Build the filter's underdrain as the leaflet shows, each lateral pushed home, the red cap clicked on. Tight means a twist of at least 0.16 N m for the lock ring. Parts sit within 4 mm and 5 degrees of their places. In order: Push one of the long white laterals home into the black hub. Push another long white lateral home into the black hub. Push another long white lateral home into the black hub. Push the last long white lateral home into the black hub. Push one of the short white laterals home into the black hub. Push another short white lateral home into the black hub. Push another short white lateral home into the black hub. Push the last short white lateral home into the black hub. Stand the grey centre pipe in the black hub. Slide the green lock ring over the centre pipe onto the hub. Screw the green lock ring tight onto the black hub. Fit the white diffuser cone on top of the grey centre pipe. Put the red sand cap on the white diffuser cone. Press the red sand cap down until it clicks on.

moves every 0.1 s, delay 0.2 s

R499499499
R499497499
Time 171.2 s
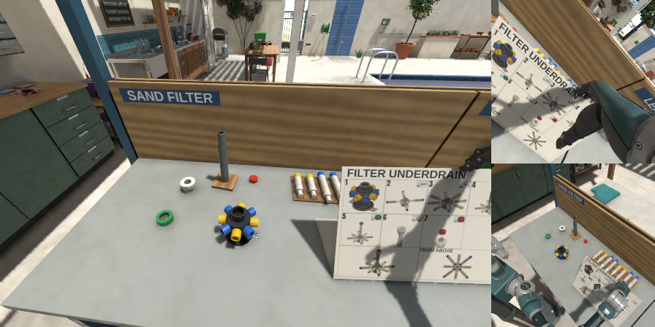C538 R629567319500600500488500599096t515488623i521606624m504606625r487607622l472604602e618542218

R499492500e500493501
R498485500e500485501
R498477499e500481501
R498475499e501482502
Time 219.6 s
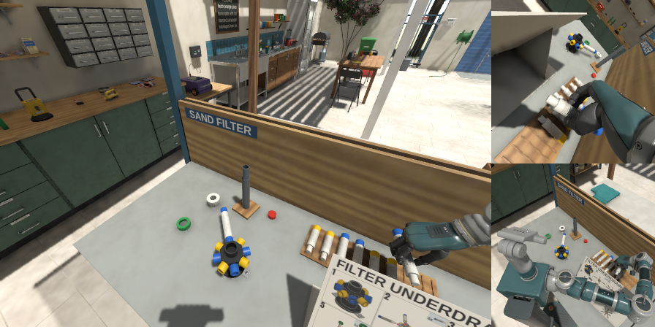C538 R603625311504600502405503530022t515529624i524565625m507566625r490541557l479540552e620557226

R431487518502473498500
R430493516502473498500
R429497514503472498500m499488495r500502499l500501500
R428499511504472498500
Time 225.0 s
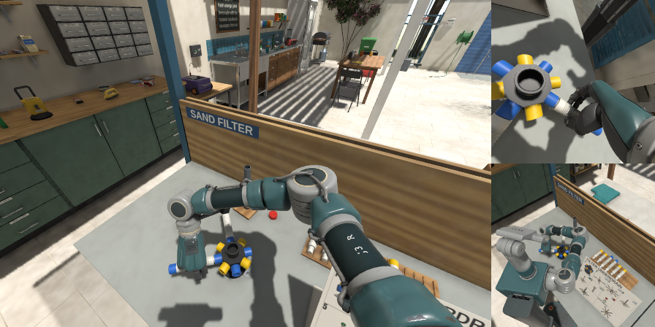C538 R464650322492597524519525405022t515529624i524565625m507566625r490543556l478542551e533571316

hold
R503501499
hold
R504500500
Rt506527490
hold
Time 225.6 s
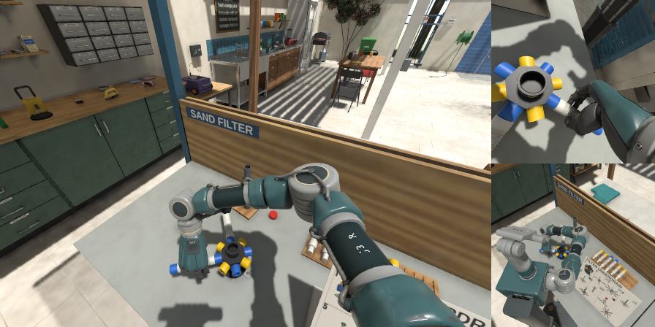C538 R464650322492597524519525405021t514529624i524565625m507566625r490543556l478542551e534570317

hold
Rt503514496i499493498m499493497
Rt499500500i500499500m500499500
Rt500499500i500501500m500501500
R503501500t501499500i500502500m501502500
Rt501499500i500502500m500502500
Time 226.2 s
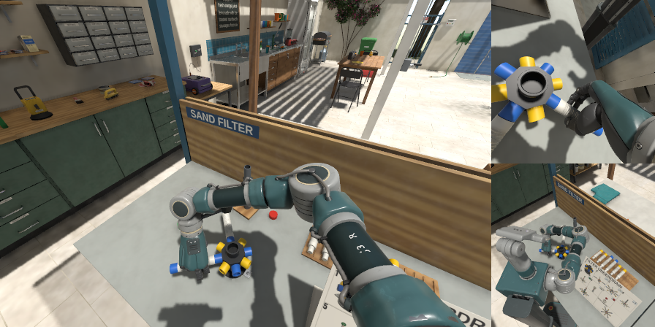C538 R465650322492597524519525405024t513527624i524566626m506566625r490543556l478542551e534570317

Rt501498500i500502500m500502500
Ri500502500m500502500
Rm500501500r500499502l500499501
R500494498r500498503l500498503
R502484499500501500500r500498506l501498506
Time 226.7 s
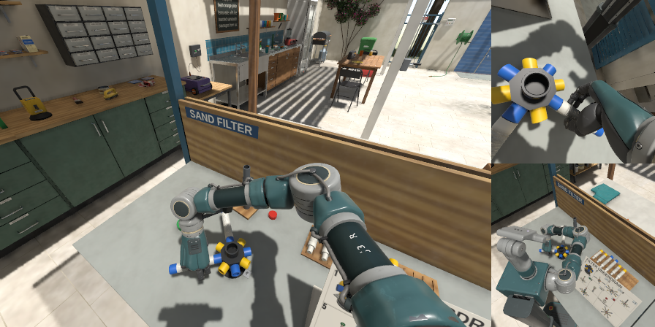C538 R465650322492597524519525405029t514525624i524569626m506569625r490543556l478542551e534570316

R511472500500507500500r500499504l501499504
R524462501499515499500e534478502
R541461502497524499500r500500502l500500502e552475499
R555466504496533500500
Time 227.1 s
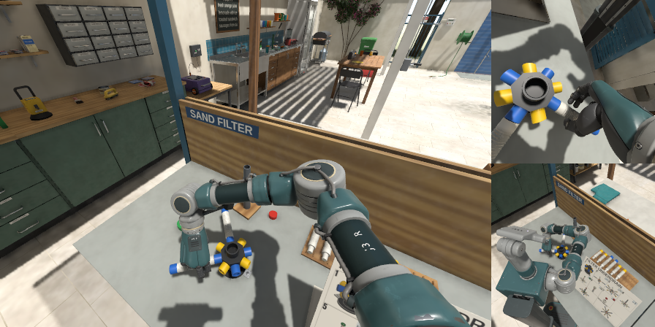C538 R467644322493597524516525404030t515525624i524570626m506570625r490541561l478540556e537567317

R565475504495539500500r500500502
R569482504495541500500r500500502l500500501e581493473
R570489504495541501500r500500502e579493464
R570493505496542502500l501500501e576495455
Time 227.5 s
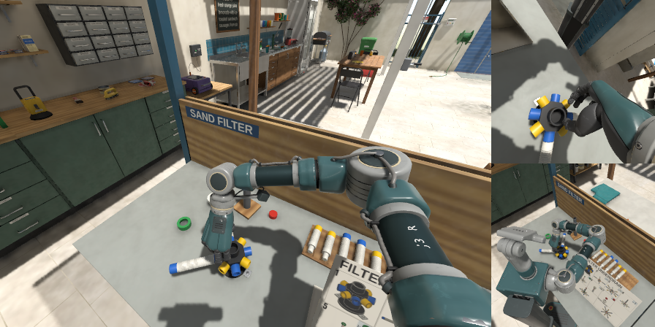C538 R488630324502598520474520405030t515525624i524570626m506570625r490541563l478540558e563558313

R571497505496542502500r500499501e569499449
R571498505496542502500r500499501l501499501e563501442
R571501505497542503500e555502438
R571503505498543503500e547501436
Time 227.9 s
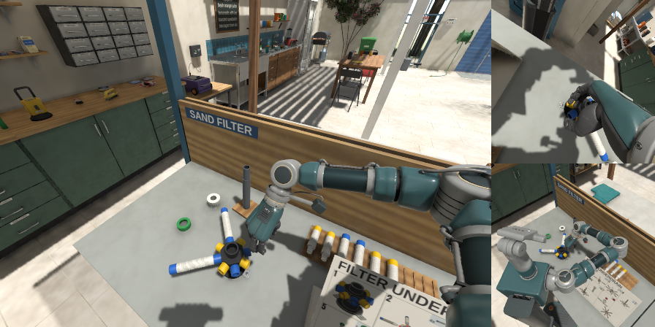C538 R517628325509599511426513435030t515525624i524570626m506570625r490541565l479540559e593557295

R571507505499542504500e539500435
R571510505499542504500
R569516505499540504500
R565523504500537503500
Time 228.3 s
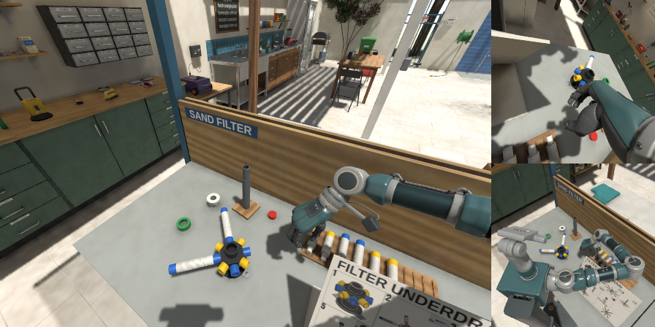C538 R546629327507600502401507488030t515525624i524570626m506570625r490540566l479539560e612557270

R555530503501532502500
R541536502501525502500
R526535501501516501500
R513530500501508500500
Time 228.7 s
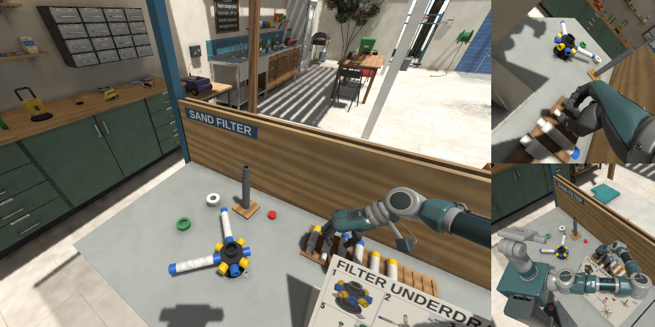C538 R572638328501600499408501539030t515525624i524570626m506570625r490540566l479539560e618558251

R504520499
hold
R498501499
hold
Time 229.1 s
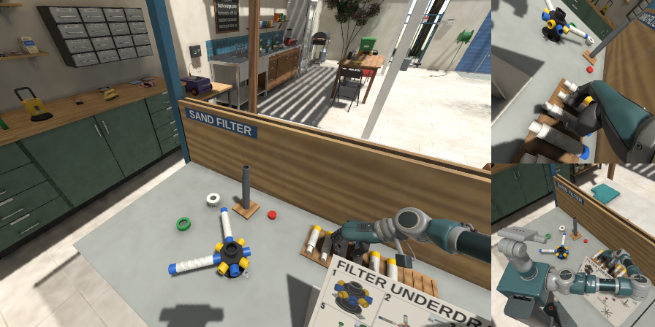C538 R579651329500600500415500553030t515524624i524570626m506570625r490540566l479539560e618559251

hold
hold
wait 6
R499506500
R499513502
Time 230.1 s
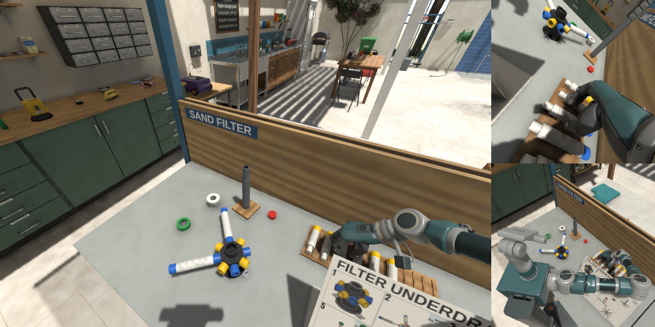C538 R579651329500600500415500553030t515524624i524570626m506570625r490540566l479539560e618560251

R499519501
R498518501
R499515499
R499511499
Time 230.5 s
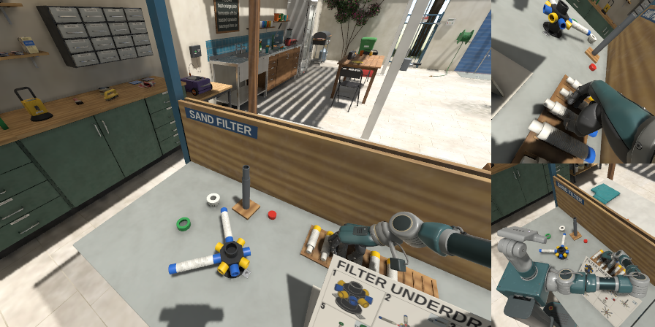C538 R579657330500600500415500553030t515525624i524570626m506570625r490540566l479539560e618561254

hold
hold
Rm500504502
hold
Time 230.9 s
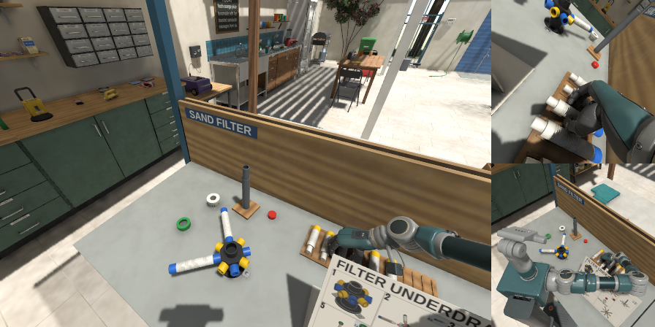C538 R580660330500600501415500553028t515524624i524570626m506567624r490540566l479539560e617562257

R498501499m500505502
hold
Rm500505502
hold
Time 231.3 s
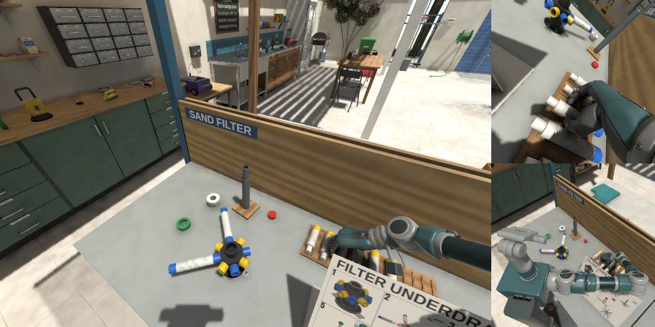C538 R580660330500600501415499553029t515524624i524570626m506567625r490540566l479539560e617562257

Rt500505500i500494500m500497501
Rm500495500
Rt500505500i500494500m500494500
Rt501505499i499497499m500497499
Rt502517496i498493498m500493497r500500498l500501498
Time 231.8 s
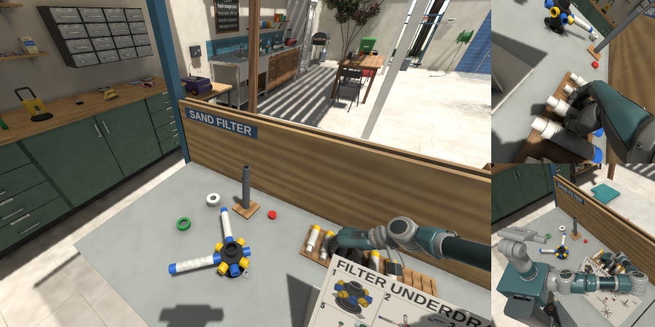C538 R580661330500600501415499553025t515526625i524566626m506565626r490540566l479539560e617562257

Rt503527491i498489496m499489495r500500497l500500497
R498496499t503530489i498487496m499487494r500500497l501500497
R497487500t503530489i498485496m499485494r500500497l501500497
R492475505500503499500i498485495r500500497
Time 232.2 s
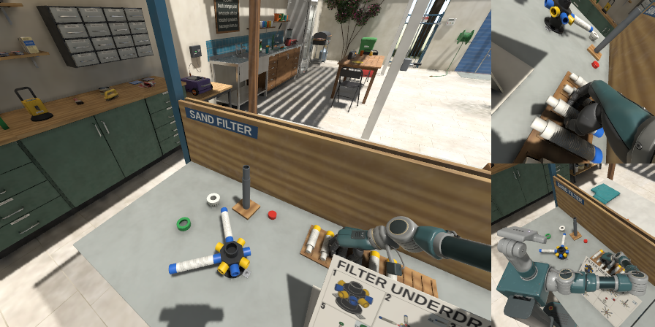C538 R580661330500600500415500553022t515527625i523564625m506564626r490540564l479539558e617562257

R483464513500507498500r500500497l500500498
R473462520500510496500r500500497l500500498
R466469525500513495500
R463479524500514495500r500501497l500501498e493495524
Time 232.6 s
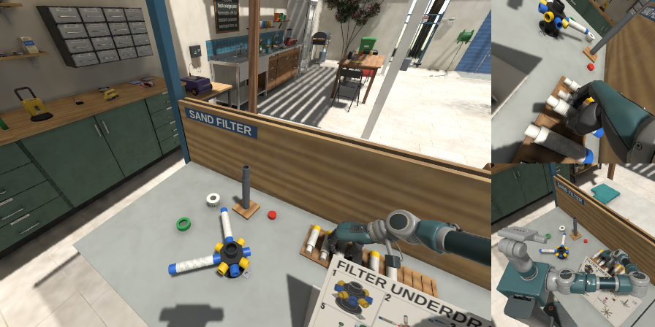C538 R577653332501600500417501556021t515528625i523564626m506564626r490540561l479539555e617561255

R462486521500515495500
R461490516500516494500
R458495511499517494500r499501499l500501499
R453497507499519493500
